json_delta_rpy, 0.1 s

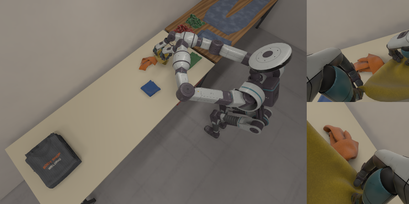R 1045 127 821, 3 3 -100, 67 74 4, 17, tips 22 42 151, 30 78 153, 6 81 153. L 869 232 976, 3 2 -100, -86 -50 -3, 1, tips 21 -50 151, 29 -71 154, 6 -70 153. Base. Camera 270 1105 2178, 27 -33 -90, -74 -68 2

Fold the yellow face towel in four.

{"right": {"grip": 0.09, "thumb": {"thumb_x": 0.0, "thumb_y": 1.2, "thumb_z": 0.1}, "index": {"index_x": 0.0, "index_y": -1.1, "index_z": 0.0}, "middle": {"middle_x": 0.0, "middle_y": -1.8, "middle_z": 0.0}}, "left": {"grip": 0.00}}
